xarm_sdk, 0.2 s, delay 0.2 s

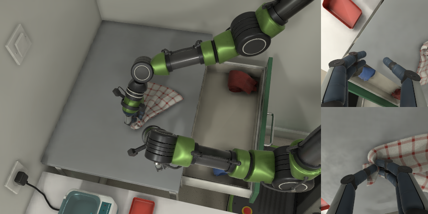R 646 76 162, 7 0 -100, -27 -96 -2, 0, tips 0 -2 141, 12 11 144, -12 11 145. L 508 225 233, 0 0 -100, 61 -79 0, 38, tips 0 28 145, 12 -27 147, -12 -27 147. Base. Camera 304 627 1277, 20 -48 -85, -96 -28 -7
right.set_servo_cartesian([646.4, 76.0, 161.7, -178.6, -3.8, -15.5])
right.set_gripper_position(0)
right.move_thumb(0.0, -1.8, 141.5)
right.move_index(11.5, 10.6, 144.0)
right.move_middle(-11.5, 10.9, 145.1)
left.set_servo_cartesian([508.4, 224.8, 233.4, -180.0, 0.0, 37.5])
left.set_gripper_position(258)
left.move_thumb(0.0, 28.4, 145.5)
left.move_index(11.5, -26.8, 146.7)
left.move_middle(-11.5, -27.2, 147.0)
base.move(0.0, 0.0, 0.0)

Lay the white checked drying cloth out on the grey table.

right.set_servo_cartesian([647.1, 80.9, 159.1, -178.7, -3.9, -15.5])
right.set_gripper_position(308)
right.move_thumb(0.0, -34.8, 145.2)
right.move_index(11.5, 28.5, 147.0)
right.move_middle(-11.5, 32.3, 146.5)
left.set_servo_cartesian([508.9, 224.5, 232.6, -179.9, 0.0, 37.5])
left.move_thumb(0.0, 28.3, 146.2)
left.move_index(11.5, -27.2, 146.8)
left.move_middle(-11.5, -27.6, 147.1)
base.move(0.1, 0.0, 0.0)
